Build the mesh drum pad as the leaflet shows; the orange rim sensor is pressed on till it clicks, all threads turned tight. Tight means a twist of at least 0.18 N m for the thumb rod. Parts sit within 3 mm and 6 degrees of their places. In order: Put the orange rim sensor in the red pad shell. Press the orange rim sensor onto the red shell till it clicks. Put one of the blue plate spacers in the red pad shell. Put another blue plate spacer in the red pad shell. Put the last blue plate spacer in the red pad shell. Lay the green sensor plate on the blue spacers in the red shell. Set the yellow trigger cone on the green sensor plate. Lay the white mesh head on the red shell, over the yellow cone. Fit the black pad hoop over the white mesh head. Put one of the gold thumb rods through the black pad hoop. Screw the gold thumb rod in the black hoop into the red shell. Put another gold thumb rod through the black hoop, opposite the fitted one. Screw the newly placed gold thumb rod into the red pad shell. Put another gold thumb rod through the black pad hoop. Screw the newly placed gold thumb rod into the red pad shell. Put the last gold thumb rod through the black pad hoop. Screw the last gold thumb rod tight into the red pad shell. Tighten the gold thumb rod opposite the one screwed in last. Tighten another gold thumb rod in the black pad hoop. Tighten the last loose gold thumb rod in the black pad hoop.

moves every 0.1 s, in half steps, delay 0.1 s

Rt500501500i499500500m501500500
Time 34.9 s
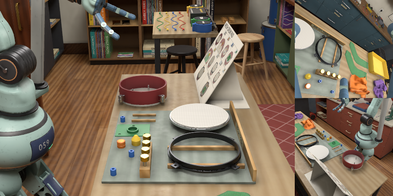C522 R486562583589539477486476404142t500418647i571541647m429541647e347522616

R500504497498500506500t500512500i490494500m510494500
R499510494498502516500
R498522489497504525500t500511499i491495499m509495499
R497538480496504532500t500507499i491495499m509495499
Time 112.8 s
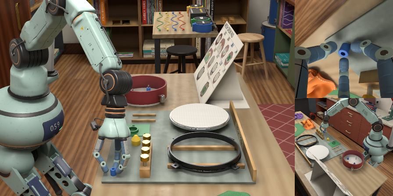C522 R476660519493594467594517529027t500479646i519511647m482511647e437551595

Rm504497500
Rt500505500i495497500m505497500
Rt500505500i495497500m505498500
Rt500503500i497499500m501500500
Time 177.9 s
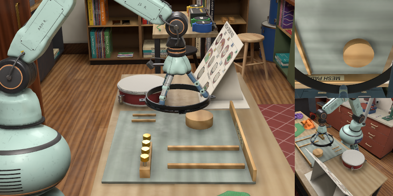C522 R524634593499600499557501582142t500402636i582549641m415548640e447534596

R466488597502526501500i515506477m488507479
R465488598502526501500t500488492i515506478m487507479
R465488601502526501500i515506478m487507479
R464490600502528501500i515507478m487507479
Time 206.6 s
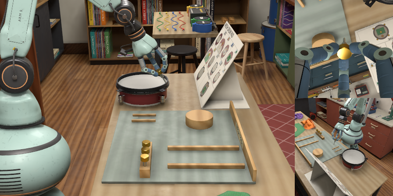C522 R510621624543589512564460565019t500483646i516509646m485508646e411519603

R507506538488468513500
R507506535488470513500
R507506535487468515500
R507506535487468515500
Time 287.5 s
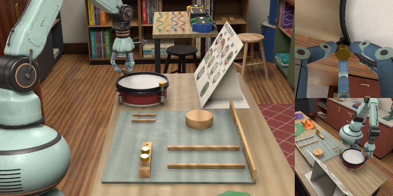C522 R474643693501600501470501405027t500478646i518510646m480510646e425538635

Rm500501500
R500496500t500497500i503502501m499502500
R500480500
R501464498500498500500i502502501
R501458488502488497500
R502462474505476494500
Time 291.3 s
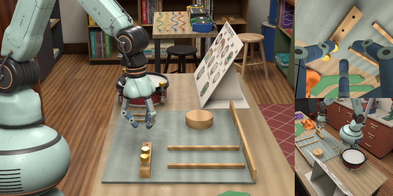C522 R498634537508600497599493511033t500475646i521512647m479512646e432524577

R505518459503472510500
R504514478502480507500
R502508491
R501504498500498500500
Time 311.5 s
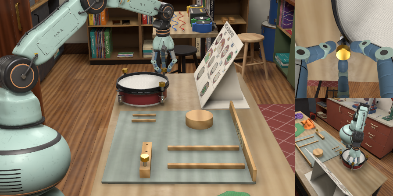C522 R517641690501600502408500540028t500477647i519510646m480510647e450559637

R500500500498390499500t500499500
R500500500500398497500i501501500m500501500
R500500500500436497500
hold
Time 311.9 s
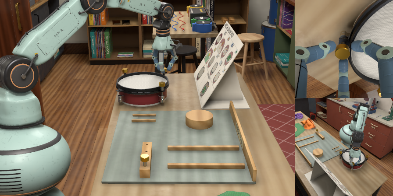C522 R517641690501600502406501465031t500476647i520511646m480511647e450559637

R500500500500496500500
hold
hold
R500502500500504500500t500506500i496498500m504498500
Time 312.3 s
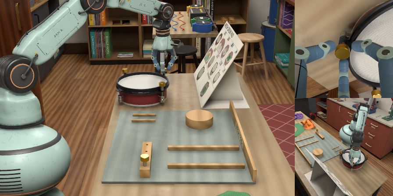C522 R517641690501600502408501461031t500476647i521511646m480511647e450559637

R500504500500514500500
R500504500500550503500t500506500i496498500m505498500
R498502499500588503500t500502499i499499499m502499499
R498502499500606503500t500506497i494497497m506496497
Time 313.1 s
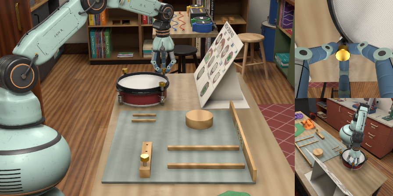C522 R516642690501600501422500563020t500481646i514508645m484510646e450559637

R500498497502612501500
R500498497502610501500
R500498497500610503500
R500498497502612504500i490492494m513489493
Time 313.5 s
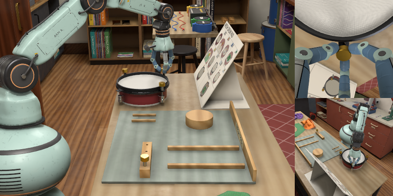C522 R517642690501600502494499600020t500482646i514509645m484511646e450559637

R500498497500610503500
R500498497500610503500
R500498497500612503500
R498498496502610501500t500509496i488492493m512488492
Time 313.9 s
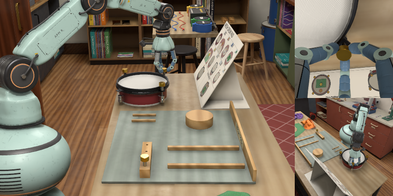C522 R517642690501600501570499572020t500482646i515509645m485511646e450559637

R498498496502610501500
R498498496500610503500
R498498496502608504500
R498498496502608501500i486493493m510488493
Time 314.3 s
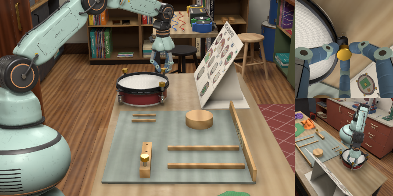C522 R517642690501600501600499498020t500482646i516509645m486511646e450559637

R498498496500612503500
R498498496500612503500
R498498496500610503500
R495498496502610501500
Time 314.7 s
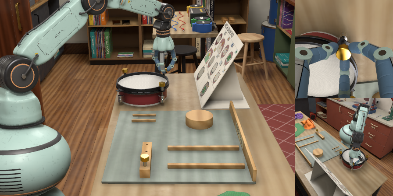C522 R517642690501600501566500425020t500481646i516508645m486510645e450559637

R495498496502610501500
R497498498500610503500i486495493m509490494
R497498498500610503500
R496498499502612501500
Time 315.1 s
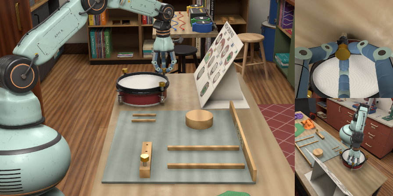C522 R517642690501600501490501401020t500480647i515507645m485509645e450559637

R496498499502602501500
R497498500502566501500
hold
hold
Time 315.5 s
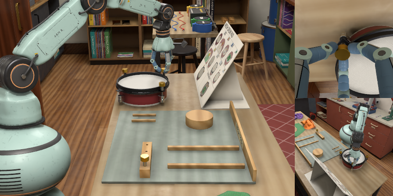C522 R517642690501600502436502423020t500480647i514508645m484508645e450559637

hold
R497498500500496500500t500506497i494497497m505495497
R497498500500486500500t500499500i499500500m501500500
R497498500500450500500t500498500i502501500m498501500
R497498500498410499500t500497500i503502500m497502500
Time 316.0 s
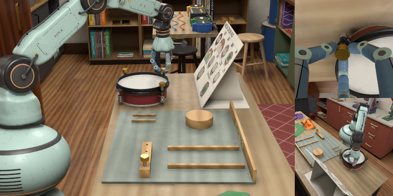C522 R517642690501600502439502421021t500479647i515508645m484508646e450559637

R500498500498392499500
R500500500498390499500
R500500500500392497500
R500500500500390497500
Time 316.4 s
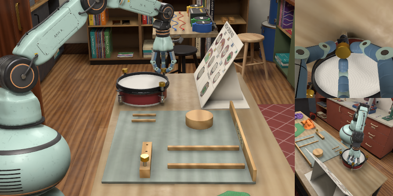C522 R516642690500600501507501400028t500476647i518510645m481510646e450559637

R500500500500390497500
R500500500498390499500i499498500
R500500500498388499500
R499500502500390497500i499497499
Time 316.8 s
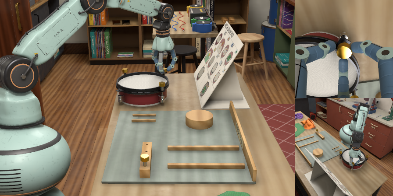C522 R517642690501600501578500437029t500476647i519511646m481510646e450559637

R499500502500390497500
R500500500498388499500
R500500500498390499500i498497499
R500500500500390497500
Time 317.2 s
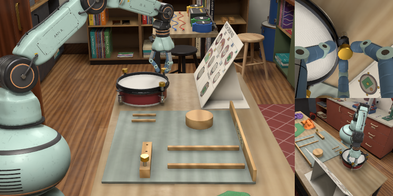C522 R517642690501600502599499515029t500476647i519510645m481510646e450559637

R498500499500388497500i498498499
R500500497497390498500i498498499
R501500498497390498500
R500500500500390497500
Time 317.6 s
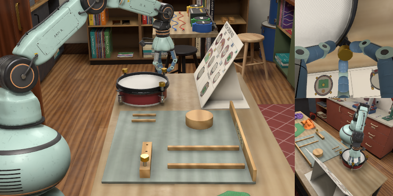C522 R516642690501600501556498583028t500476647i518509645m480510646e450559637

R500500500500390497500i498499499
R500500500498390499500m501500500
R500500500498388499500
R500500500500388497500i500501500
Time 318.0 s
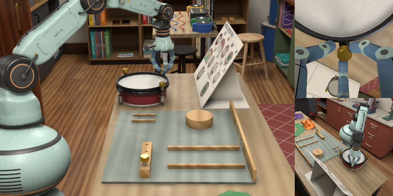C522 R517642690501600501478499597027t500476647i517508644m480510646e450559637

R500500500500390497500
R500500500498388496500
R500500500498388496500m502500499
R500500500498392499500
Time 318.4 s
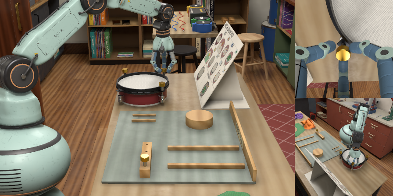C522 R517642690501600502413500549027t500476647i517509644m480510646e450559637

R500500500498392499500
R500500500500396497500m501500500
R500498500500436497500m500500501
R498500499500476500500i501501501m499500501
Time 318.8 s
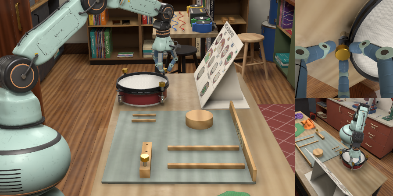C522 R517642690501600502404501472027t500476647i517509644m482510645e450559637

Ri503502502m498501501
R500500500500500500500
Rt500505500i498499501m504498500
R500500500500502500500m504498500
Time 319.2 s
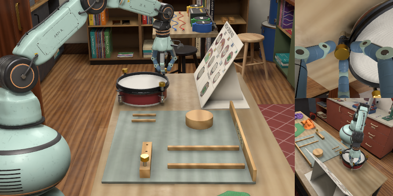C522 R516642690501600502408501462029t500476647i519511646m480511646e450559637

R500502500500512500500t500505500i496498500m504498500
R500502500500550500500t500502499i498499499m502499499
R500502500500590503500t500506496i494497496m507496496
R498502499502608504500t500511494i488494493m512492492
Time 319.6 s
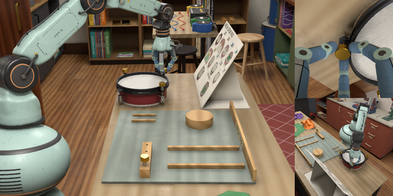C522 R517642690501600502403502477023t500479647i516509646m483510647e450559637

R501500498500610503500m513492493
R500498497500612503500
R500498497502610501500i490494495m512491493
R500498497502610501500
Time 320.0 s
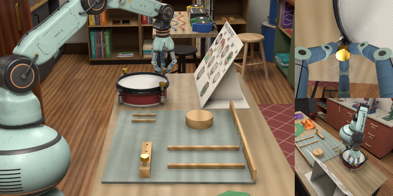C522 R516642690501600501417500555020t500481645i514509645m484510646e450559637

R500498497500610503500
R500498497500610503500
R500498497500612503500
R500498497500610503500
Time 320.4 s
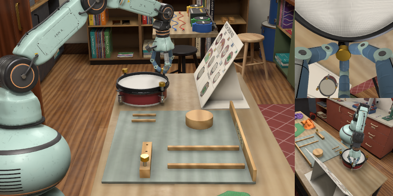C522 R517642690501600501484499599020t500481645i514509645m484510646e450559637

R500498497502608501500
R498498496502610501500t500508497i490492494m512489493
R498498496502612504500
R498498496502612504500
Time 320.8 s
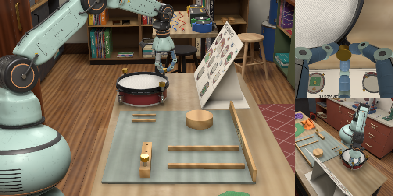C522 R517642690501600501561498579020t500482645i515510645m485511646e450559638

R498498496500610503500
R498498496500612503500
R498498496502608501500i488492493
R498498496502610501500
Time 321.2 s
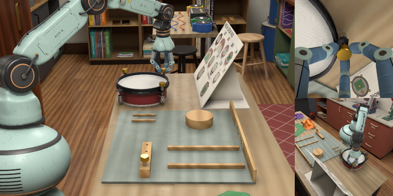C522 R517642690501600501600499509020t500482646i516509645m486511645e450559638

R497498498500610503500
R497498498500610503500i486494493m509489493
R497498498502610501500
R497498498502610501500
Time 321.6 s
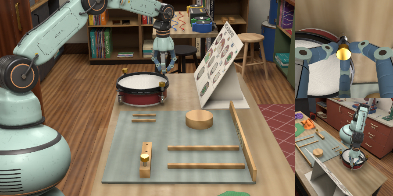C522 R517642690501600501574500433020t500481646i516508645m486510645e450559638

R497498498502610504500
R497498498502610504500
R496498499502612501500
R497498500502612501500
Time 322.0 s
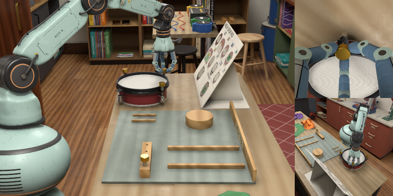C522 R517642690500600502501502400020t500480646i516508645m486509645e450559637

R497498500500602503500t500510495i488496494m509490494
R498498499500564503500
R497498500500522500500
hold
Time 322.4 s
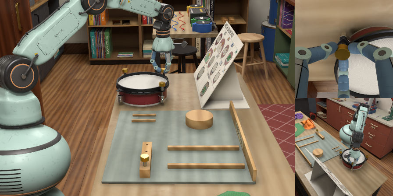C522 R517642690500600502437502422020t500480646i515508645m485508645e450559637

Rt500510496i491496496m509492495
Rt500508497i493497497m507494496
R500498500500496500500t500503499i497499499m503498499
R500498500500486500500t500499500i501501500m499500500
R497498500498450499500t500498500i502501500m498501500
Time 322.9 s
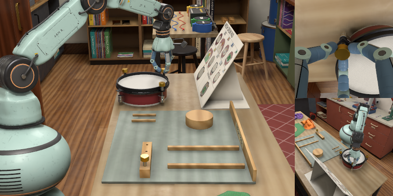C522 R517642690501600502437502423021t500479646i515508645m484508645e450559637

R497498500498412499500
R500498500498394499500
R502500501500390497500
R500500500500390497500
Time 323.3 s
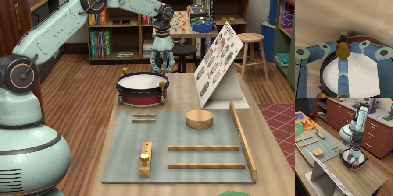C522 R516642690501600501487501401026t500477646i517510645m482509645e450559637

R500500500498390499500
R500500500498388499500i499498499
R500502500500390497500
R499500502500390497500
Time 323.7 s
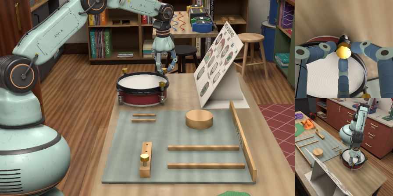C522 R517642690501600501564501423026t500477646i518511645m482509645e450559637

R499500502498388499500i499496499
R500500500498388499500
R498500499498390499500i498496498
R498500499500392497500i497497498
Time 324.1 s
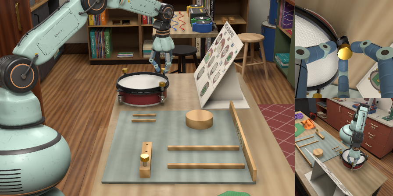C522 R517642690501600501600499495026t500477646i518510645m482509645e450559637

R498500499500390497500i497496498
R500500500498390499500i497497498
R500500500497390498500i497496498
R500500500500390497500i496497499
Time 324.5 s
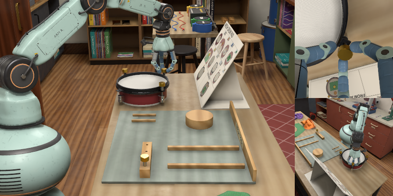C522 R516642690500600502572499570026t500477646i518509645m481509646e450559637

R498498499500388497500
R500498497500390497500i497498499m502500499
R500500500498390499500
R500500500497390498500m504500499
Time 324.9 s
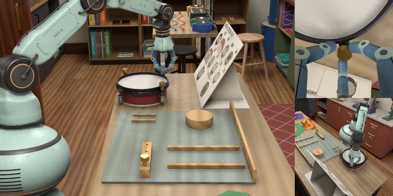C522 R516642690501600502498498600026t500477646i517508645m480509646e450559637

R500500500498388496500i498499499
R500500500500388497500m504501499
R498500499498390499500m505501499
R501500498498392499500
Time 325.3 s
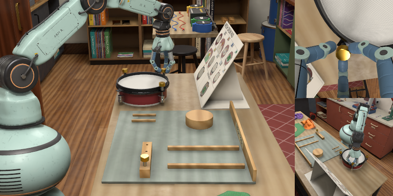C522 R516642690501600502424500565025t500477646i516508644m481509646e450559637

R500500500500392497500i499500500m504500498
R500500500500390497500i501501501
R500500500500398497500m503499499
R501500498498436499500m502498499
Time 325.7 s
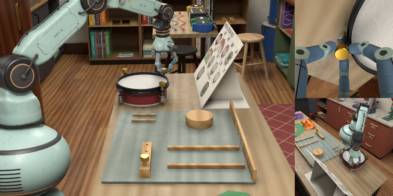C522 R516642690501600502401501490024t500477646i515509644m484510645e450559637

R501500498498476499500i501500500
R500500500500496500500m501498500
hold
Rt500504500i499500502m498502501
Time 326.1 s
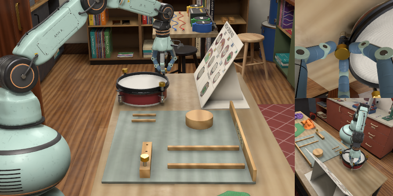C522 R516642690501600501408501461024t500477646i516509645m483509645e450559637

R500502500500504500500m497502501
R500502500500514500500t500499500i501501501m498501501
R500502500500550500500t500503498i497498498m505497499
R500502500502588501500t500507497i492495495m511494496
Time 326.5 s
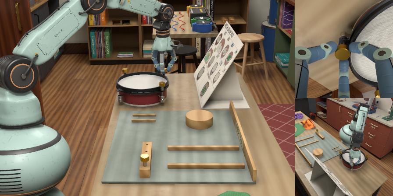C522 R517642690501600501405501470025t500478647i516509646m481511646e450559637

R500500500502606501500t500512495i487493493m515492493
R500500500500610503500m513491493
R498500499500610503500
R500498497502610501500
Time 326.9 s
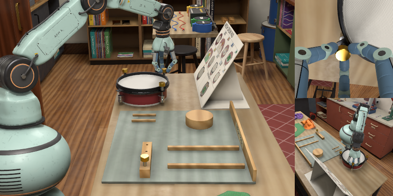C522 R517642690501600501411500546020t500481645i514508645m484510645e450559637

R500498497502610501500
R500498497502612504500m513490493
R500498497502610504500
R500498497500608503500
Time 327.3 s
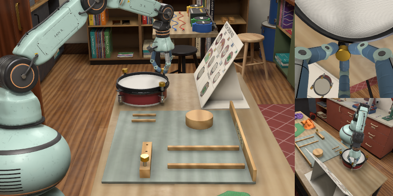C522 R516642690501600502474499597020t500481645i514509645m484511646e450559637

R500498497500608503500
R501498496502610501500
R499498494502612501500
R498498496500610503500
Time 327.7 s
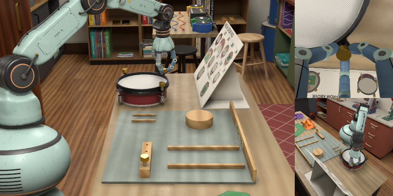C522 R517642690501600502552498585020t500482645i515509645m485511646e450559637

R498498496502612504500i487492493m512488492
R498498496502610504500
R498498496500612503500
R498498496500610503500
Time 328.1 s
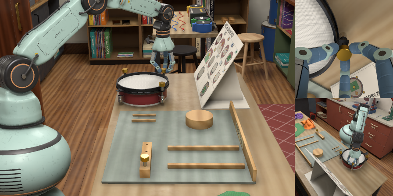C522 R517642690501600502598499519020t500482645i515509646m485511645e450559637

R498498496500612503500
R496498495502608501500
R496498495502612501500t500508497m510488494
R495498496500612503500
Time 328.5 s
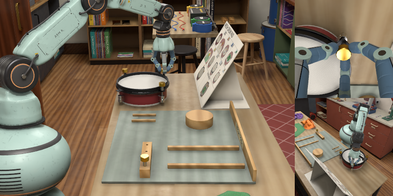C522 R517642690501600502581500441020t500481645i516508646m486511645e450559637

R497498498502610504500i485495492m509488494
R497498498500610503500
R496498499500612503500
R496498499502612501500t500511495i485496493m509490494
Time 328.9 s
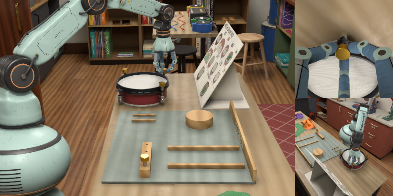C522 R517642690501600501512501401020t500480646i515507645m486509645e450559637

R496498499502612501500
R497498500500602503500
R497498500500564503500
R497498500500522500500i487496494
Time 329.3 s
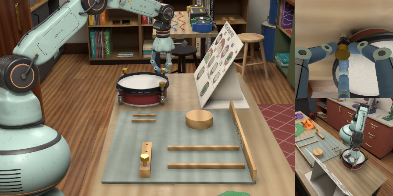C522 R517643690501600501439501421020t500480646i514508645m484509646e450559637

hold
R497498500500500500500
Rt500508497i491496496m509493495
R497498500500496500500t500503499i497499499m503498499
R497498500500486500500t500499500i501501500m499500500
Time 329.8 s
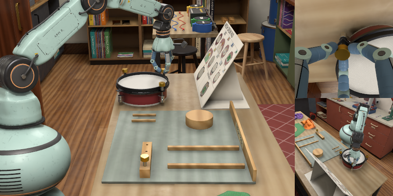C522 R517642690501600501436502423020t500480646i514508645m484508646e450559637

R497498500500454500500t500497500i502502500m497502500
R499500502498420499500
R500500500500404497500
R500500500500400497500
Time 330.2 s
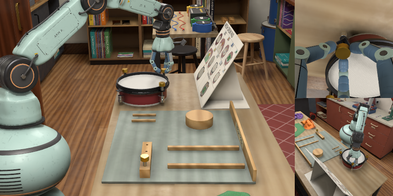C522 R516642690501600501472501404026t500477646i516511646m482510646e450559637

R500498500498402499500t500501500i500499499
R500500500498402499500
R500502500498402499500i500498499
R500500500500402497500
